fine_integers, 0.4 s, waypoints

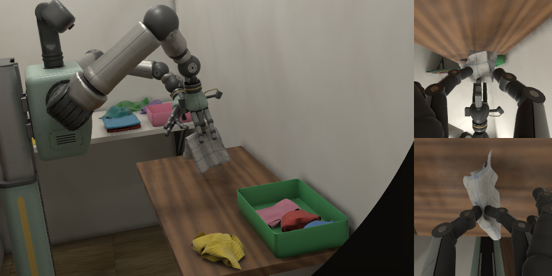R 504 -31 168, 9 3 -100, -1 -100 -3, 0, tips 0 -9 144, 23 78 145, 0 9 146, -23 77 145. L 532 190 141, 3 -83 -56, 98 -8 17, 30, tips 0 25 145, 23 -102 129, 0 -23 147, -23 -100 132. Base. Camera -3 -1859 686, 27 92 -27, 95 -30 -9
50423,-3055,16848,-31066,166,-1344,36,0,-923,14431,2303,7750,14517,0,883,14604,-2303,7739,14472,53240,19044,14077,17336,14553,-7402,3007,0,2481,14515,2303,-10241,12885,0,-2296,14661,-2303,-9967,13178,0,0,0

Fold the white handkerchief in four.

50479,-3052,18885,-30981,170,-1517,0,0,-202,14126,2303,7839,14522,0,-213,14153,-2303,7747,14465,53267,19036,14074,17333,14550,-7401,3036,0,2496,14510,2303,-10249,12877,0,-2346,14658,-2303,-10357,12788,8,9,0
